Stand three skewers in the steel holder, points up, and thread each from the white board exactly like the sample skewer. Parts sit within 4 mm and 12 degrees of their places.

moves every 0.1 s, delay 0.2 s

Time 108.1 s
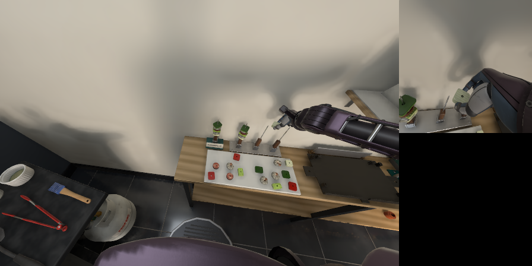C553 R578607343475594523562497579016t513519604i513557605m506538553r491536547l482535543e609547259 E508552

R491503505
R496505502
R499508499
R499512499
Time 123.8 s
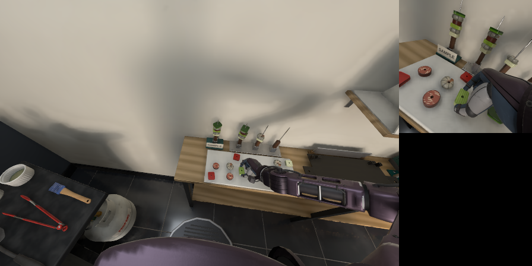C553 R548652313466594504506498600020t512516605i513561605m506537557r491534551l482533546e607574257 E508552

R524455521500519500500m500500498r500501498l500501498e507474494
R527456523500520500500
R527457524500520500500
R527458524500520499500m500501499r500501498l500501499
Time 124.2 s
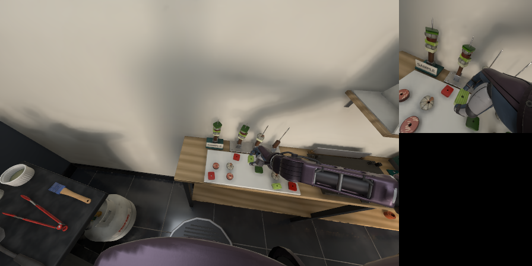C553 R556634320467594511527498596020t513516604i513561605m506537554r492534549l482533544e610565254 E508552

R527458524500520499500
R528461526500519500500
R528465530500518500500
R525473530500515500500
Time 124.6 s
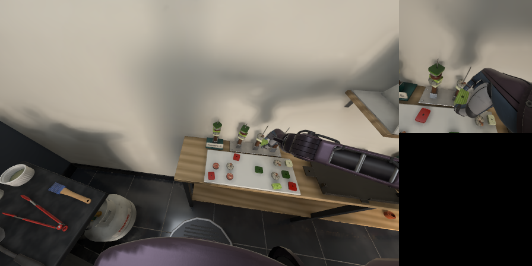C553 R568617330472594519552498585021t513516604i513561605m506538553r492535547l482535543e612557253 E508552

R519482525500511499500e496491514
R512490516500507499500e496494509
R504495507e498496504
hold
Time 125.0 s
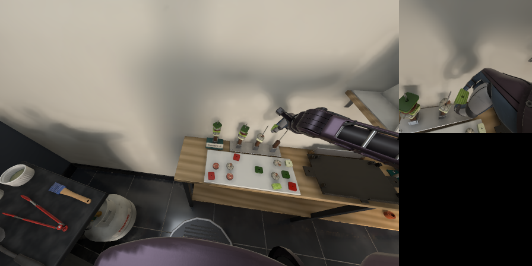C553 R578608341476594524567498574021t513516604i513561605m506538553r492535547l482535543e610553257 E508552

hold
hold
hold
hold
hold
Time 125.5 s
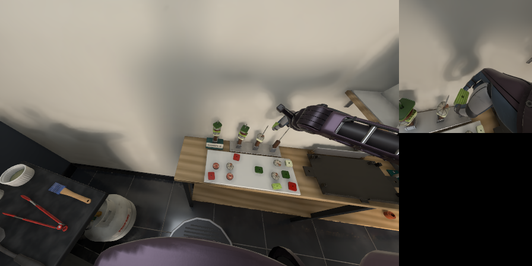C553 R578607342477594525568498573021t513516604i513561605m506538553r492535547l482535543e610552259 E508552

hold
R494501505
R489502510
R486503513
R487503512
R491503507
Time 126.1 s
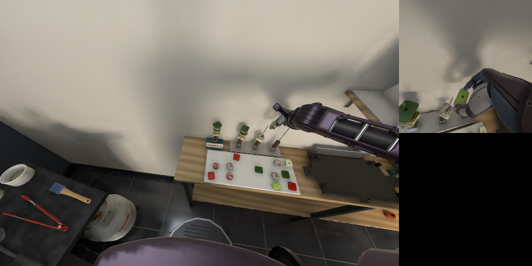C553 R576608345477594525568498573021t513516604i513561605m506538553r492535547l482535543e608552262 E508552

R496505503
R499508499
R499511499
R499516499
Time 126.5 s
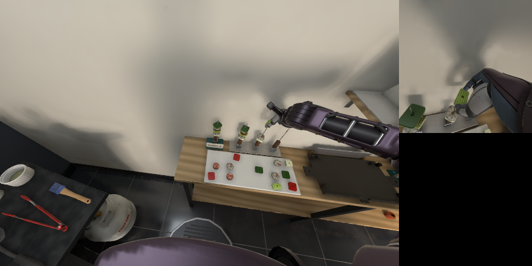C553 R573610348477594525568498573021t513516604i513561605m506538553r492535547l482535543e606553266 E508552

R498520500
R499525499
R499528499e497511504
R499527499e497510504
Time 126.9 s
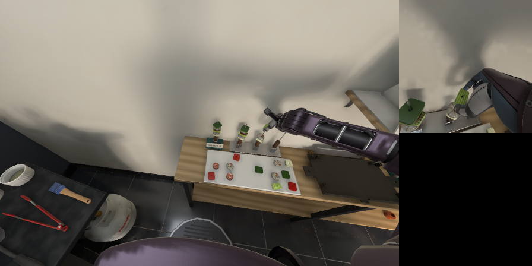C553 R573617348477594524568498573021t513516604i513561605m506538553r492535547l482535543e606556267 E508552

R498523500e497509504
R499517499
R499511499
R499505499
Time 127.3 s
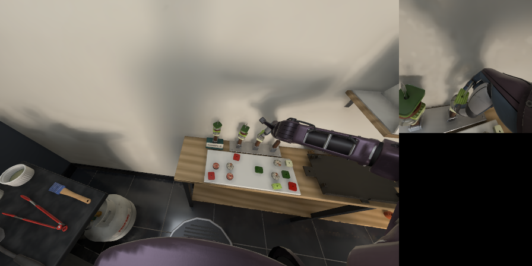C553 R573627348477594524568498573021t513516604i513561605m506538553r492535547l482535543e604560269 E508552

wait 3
Rt500505499i500495499
R499500500500499500500t500501500i500499500
Rt500498500i500502500
R500499498t500496500i500504500
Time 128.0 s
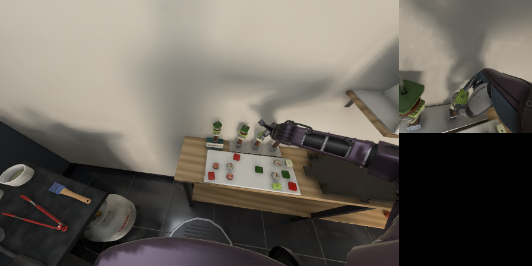C553 R573629348477594524568498573021t513516604i512561605m506538553r492535547l482535543e604562269 E508552

R504494490t500494500i500507500m500499502r500500501l500500501
R507490481500499500500t500498500i500502500m500499504r500499503l500500502
R498491473500495500500t500499500i500502500m500500505l500499503
R483497469500490500500m500500505r500499505l501498505
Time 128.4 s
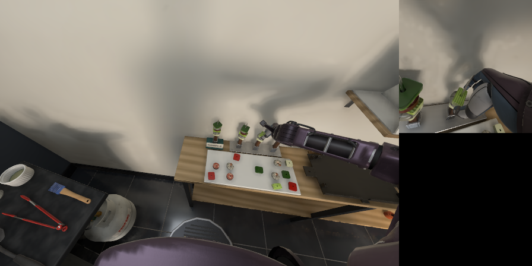C553 R575628345476594524568498574029t513511604i512567605m506537554r492535548l481535543e605561267 E508552

R467504470500485500500m500500505l501499504
R458509474500483500500r500500504l500500502e501504497
R453512477500482500500m499499503r500500502l500500501e497506505
R452515479500482500500r500500502l500500501e494509510
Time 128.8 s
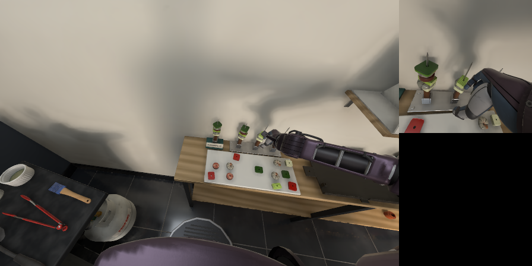C553 R567628334473594521556498583029t513511604i512567605m506537560r492534553l482533548e609561260 E508552

R453518482500483500500e492514513
R453520484500483501500e488516517
R454522487500484501500l501500501e485517520
R453524489500485500500
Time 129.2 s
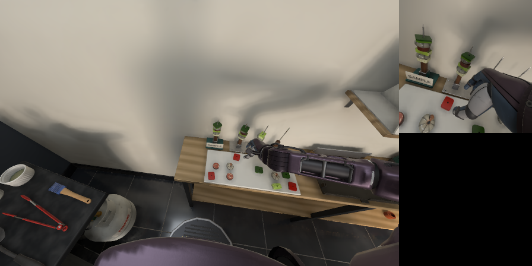C553 R548634326469594514534498594028t513511604i512567605m505536562r492534555l482533549e606565264 E508552

R455526491500486500500
R459525493500487500500
R469519494500489500500
R479512496500493500500
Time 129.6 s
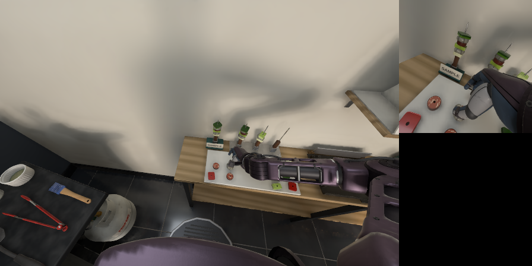C553 R530644321466594507514498599028t513511604i512567605m505536562r492534555l483533550e600573272 E508552

R490506498500497500500
hold
hold
R499499499
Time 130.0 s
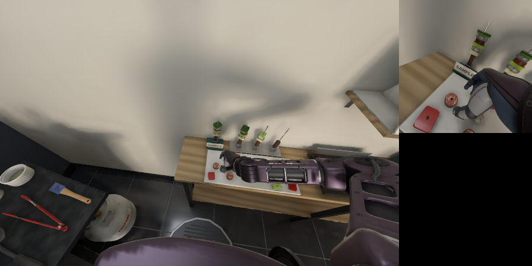C553 R523649320466594504505498600028t513511604i512567605m505536562r492534555l483533550e595578276 E508552

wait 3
R493504500
R488509500e490508507
R487514500e489510507
R490515500e490511505
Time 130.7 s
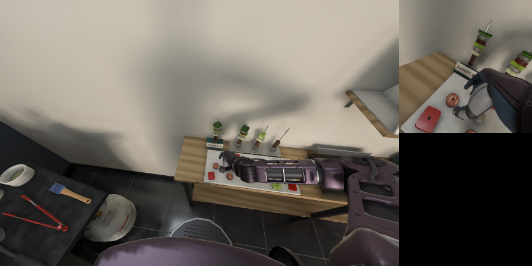C553 R521650320466594504505498600028t513511604i512567605m505536562r492534555l483533550e594579277 E508552

R494514500e494510501
R497512499t500505500i500495500e496508499
R499507500
Rt500505500i500495500
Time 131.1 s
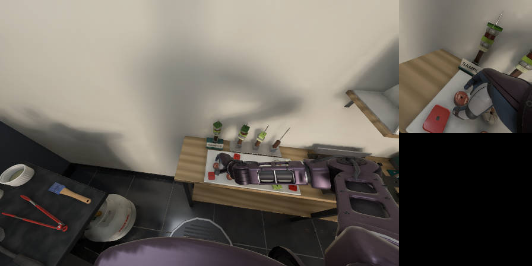C553 R519655320466594504506498600028t513511604i512567605m505536562r492534555l483533550e590583279 E508552

Rt500504500i500495500
Rt500504500i500495500
Rt500504500i500495500
Rt500504500i500494500
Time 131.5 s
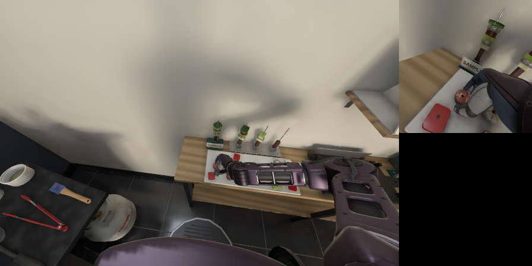C553 R518657320466594504506498600019t513517604i513561605m505536562r492534555l483533550e589584279 E508552

Ri500496499
Rt500507499i501492498m501500498r500500498l500500498
Rt500509498i501491498m501500497
Rt500511498i501490498r500500497
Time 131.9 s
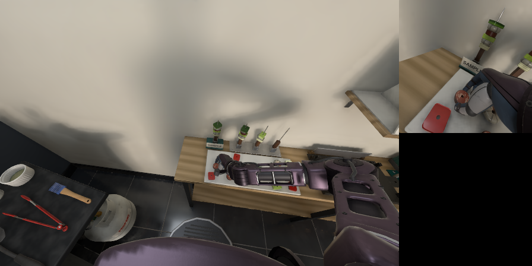C553 R518657320466594504506498600017t513518605i512559606m505536562r492534555l483533550e589584279 E508552

Rm500500497l500500498
R500492500m500500497r500500498
R501479500t501509498r500500498l501500498
R510466503500503500500m500500497r500500498l501501498
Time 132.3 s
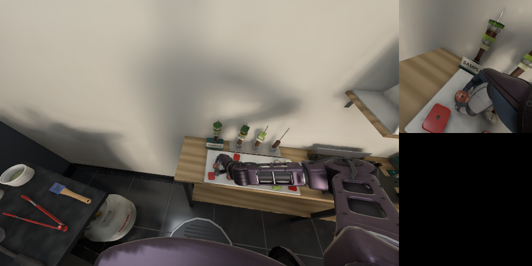C553 R518657320466594504506498600014t512520605i512557605m506536559r492534552l482533547e589584279 E508552

R525460507500508500500e521471492
R537459510500512500500m500500497r500500498l500500498e525467486
R543462511500514500500e525469481
R544464512500514500500e523471478
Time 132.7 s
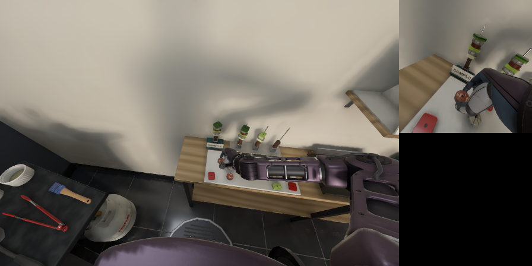C553 R525643322466594507513498599013t513521604i512557605m506536555r492534550l483534545e595577277 E508552

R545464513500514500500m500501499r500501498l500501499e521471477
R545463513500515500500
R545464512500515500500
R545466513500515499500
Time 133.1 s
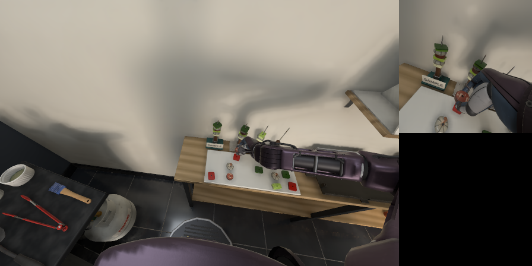C553 R544629328468594513532498595013t513521604i512556605m506537553r492534548l482534544e604565269 E508552

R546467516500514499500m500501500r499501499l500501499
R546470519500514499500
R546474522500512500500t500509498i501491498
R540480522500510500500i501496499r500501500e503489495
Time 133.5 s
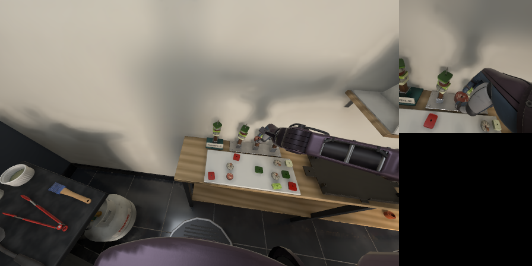C553 R562615334471594519550498586008t513525604i513552604m506538553r492535547l482535543e609556260 E508552

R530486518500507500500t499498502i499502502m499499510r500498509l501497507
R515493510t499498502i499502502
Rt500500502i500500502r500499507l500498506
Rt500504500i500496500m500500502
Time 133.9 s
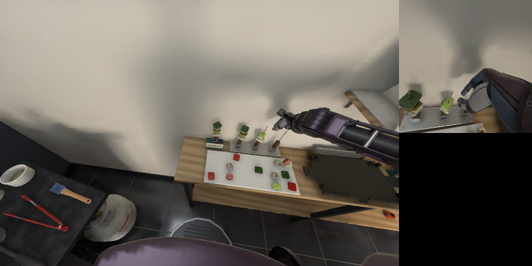C553 R578608342473594522561498579003t513528604i513549605m505537558r492534551l482533546e610553257 E508552

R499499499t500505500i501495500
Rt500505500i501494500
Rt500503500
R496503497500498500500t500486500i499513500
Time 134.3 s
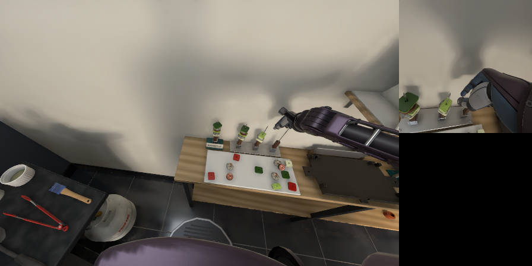C553 R578608342474594522561498579000t513531604i514546606m505537562r492534556l482533550e610552257 E508552

R491508494500494500500t500478500i498524500
R484515488500489500500i499522499
R478521483500484500500
R474525479500482500500
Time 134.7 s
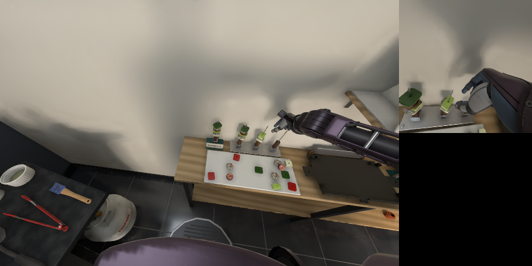C553 R576610341472594521557498582018t513518605i513560606m505536562r492534556l482533550e611553257 E508552

R472526478500480500500
R472527478500480500500
R472527478500480500500
R472527478500480500500
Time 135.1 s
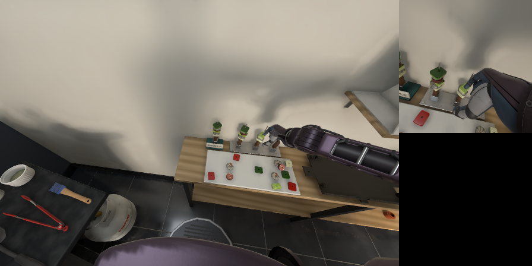C553 R566620332468594513534498594029t513511605i513568605m505536562r492534556l482533550e611557254 E508552

R472527478500480500500
R472527478500480500500e497508506
R472528478500480500500
R472527479500480500500
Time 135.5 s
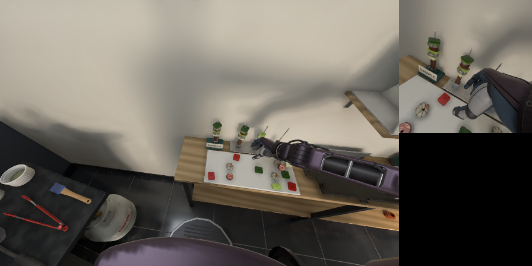C553 R555631323466594504507498600029t513511605i513568605m505536562r492534556l482533550e611561254 E508552

R472528478500480500500
R473526479500481500500
R475524481500483500500
R481518486500487500500
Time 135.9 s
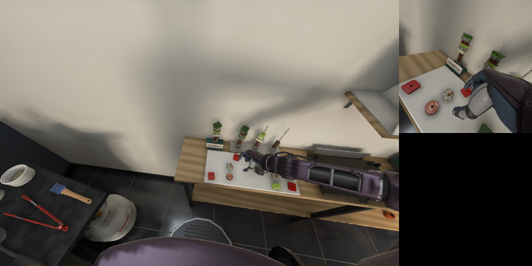C553 R544643314466594495479498598029t513511605i513568605m505536562r492534556l482533550e609566258 E508552

R488511491500492500500
R494505496500496500500
hold
hold
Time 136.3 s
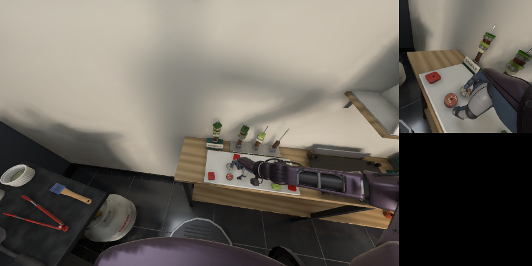C553 R538649309467594490464498593029t513511605i513568605m505536562r492534556l482533550e606570262 E508552

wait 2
R492507497
R486515494500501500500
R487519495
R493518497t500506500i500495500
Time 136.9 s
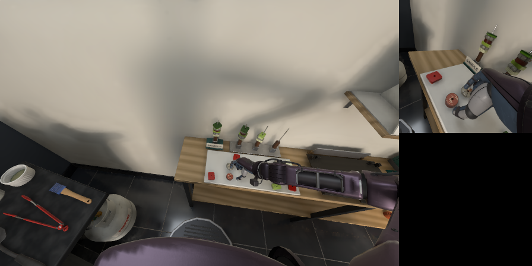C553 R537650309467594489463498593029t513511605i513568605m505536562r492534556l482533550e606571262 E508552

R497511499
R499504500500499500500t500506500i500495500
Rt500505500i500496500
R499500500t500504500i500496500
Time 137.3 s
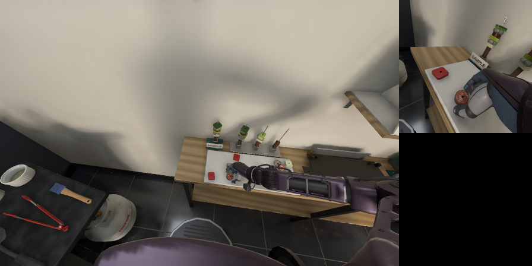C553 R533657307467594489464498593023t513514605i513564605m505536562r492534556l482533550e604578262 E508552

Rt500504500i500496500
Rt500504500i500496500
Rt500504499
Rt501508498i501493498m500500498r500500498l501501498
Ri501492498m500500497
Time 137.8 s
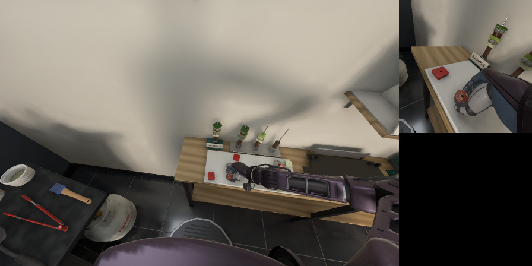C553 R533657307467594489463498593017t513519605i513560605m505536562r492534556l482533550e603578262 E508552

Rt501509498i501490498r500500497
Rt500509498m500500497l500500498
R500492500r500500498
R501479501m500500497r500500498l500500498
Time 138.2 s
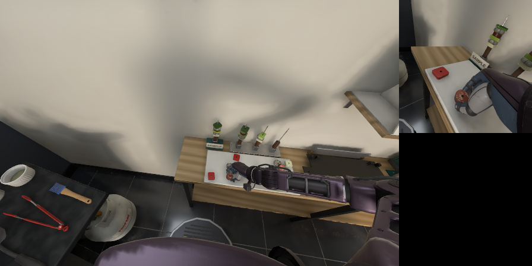C553 R533657307467594489463498593015t513521604i513559605m505536560r492534554l483533548e603578262 E508552

R506469504500504500500e509476498
R513465509500511500500m500500497r500500498l500500498
R521466515500517500500
R525467518500519500500m500500498r500500498l500501498
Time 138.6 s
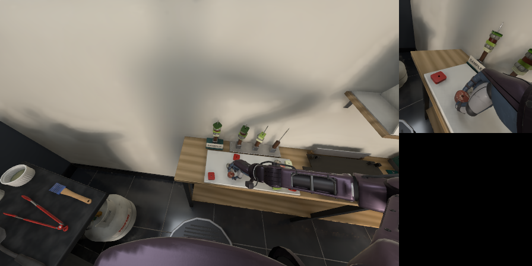C553 R535650308467594490464498593013t512521604i513558605m505536556r492534551l482533546e605573262 E508552

R527469520500520500500
R528470520500521500500
R528471520500521500500t501508498m500501499r500501499l500501499
R528471520500520499500
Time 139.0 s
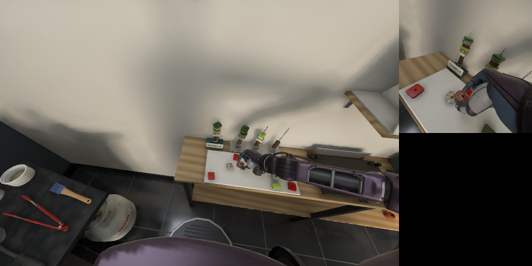C553 R544637315465594498489498599013t512522604i513557605m505536554r492534549l482534544e609566257 E508552

R527470520500520499500
R527470520500521500500e502487497
R527471521500521500500t501507499r500501499e501487500
R528472522500521499500e501488501
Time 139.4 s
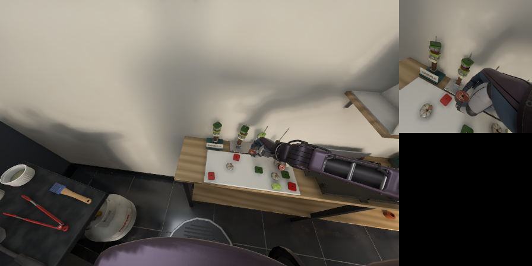C553 R556625324467594508517498598013t512522604i513557605m505537553r492534548l482535543e611561253 E508552

R529473524500520499500e499490505
R532475528500520500500
R530480527500517500500
R524485523500513500500
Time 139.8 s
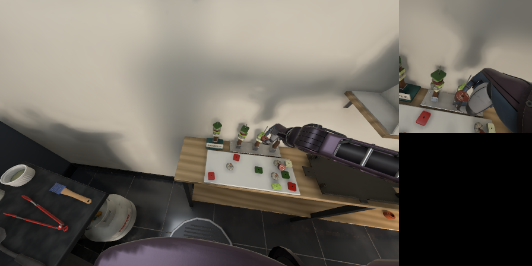C553 R568614333470594517545498589013t513522604i513557605m505537553r492535547l482535543e612556253 E508552

R514491514500508499500
R506495507
hold
hold
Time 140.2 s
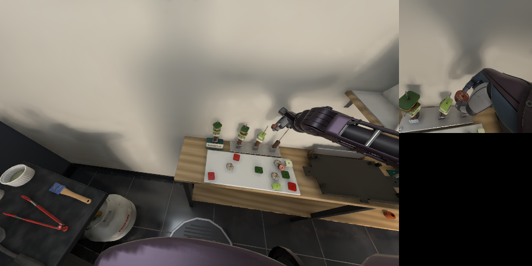C553 R578608342474594522561499579013t513522604i513557605m505537553r492535547l482535543e610554257 E508552

R498500499501500500500
hold
hold
hold
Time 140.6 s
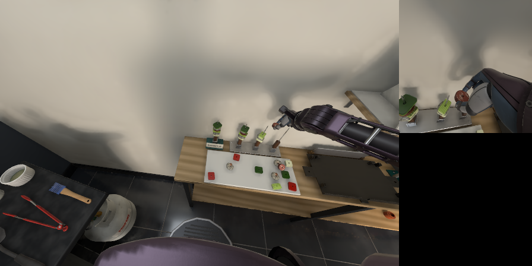C553 R579607343474594523562498579013t513522604i513557605m505537553r492535547l482535543e610554257 E508552

hold
hold
hold
R499500499
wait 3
R494500503
R488501508
R485502511
R486503510
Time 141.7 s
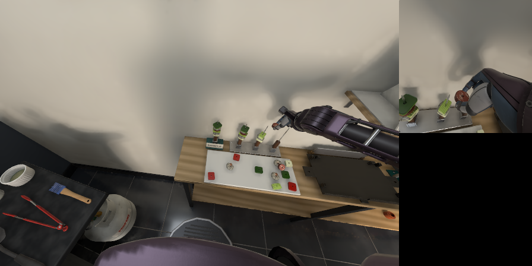C553 R578608343474594523562498579013t513522604i513557605m505537553r492535547l482535543e610554258 E508552

R491504506
R496505502
R499508499
R499511499
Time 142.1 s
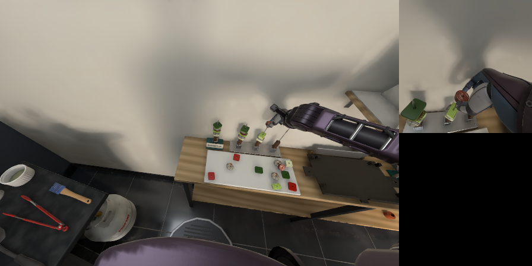C553 R573609347474594523562498579013t513522604i513557605m505537553r492535547l482535543e608555263 E508552

R499518499
R499525500e498509503
R499529499e496509506
R499529499
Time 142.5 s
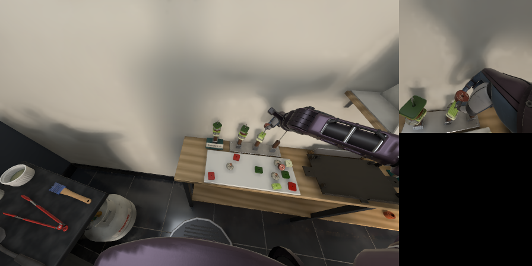C553 R573614347474594523562498579013t513522604i513557605m505537553r492535547l482535543e607557264 E508552

R499523499
R498515499
R499506499
hold
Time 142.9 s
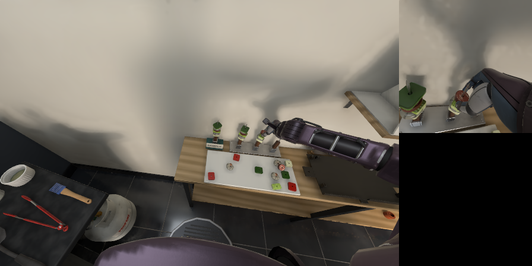C553 R573626347474594523562498579013t513522604i513557605m505537553r492535547l482535543e606561265 E508552

hold
hold
R499500500t501505499i500495499r500501500
Rt500502500i500498500r500501500
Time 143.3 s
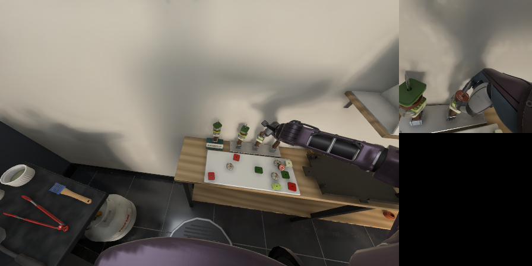C553 R573627347474594523562498579013t513522604i513557605m505537553r492535547l482535543e606562266 E508552

Rt500499500i500501500r500499500
R500499498t500497500i501503500r500499500
R507495490t500495500i500505500
R516493480t500498500i500502500m500499502r500500502l500500501
